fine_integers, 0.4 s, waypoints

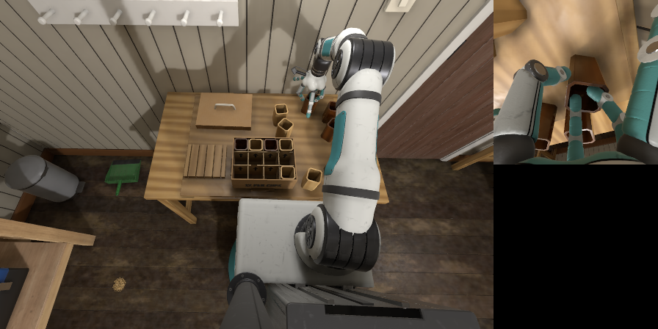R 731 -75 111, 0 1 -100, 20 -98 -1, 32, tips 0 -24 147, 113 -37 129, 14 20 147, -14 20 147, -112 -36 129. Base. Camera 5 189 903, 42 2 -91, 4 -100 0
73063,-7459,11141,-31177,-3164,50,3248,0,-2411,14656,11287,-3685,12911,1435,1970,14666,-1438,1950,14664,-11194,-3617,12925,0,0,0

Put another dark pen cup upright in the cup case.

73074,-7529,11138,-31183,-3163,26,2116,0,-1711,14656,11197,-3647,12949,1024,1355,14658,-1025,1432,14656,-11294,-3618,12925,5,-16,-3
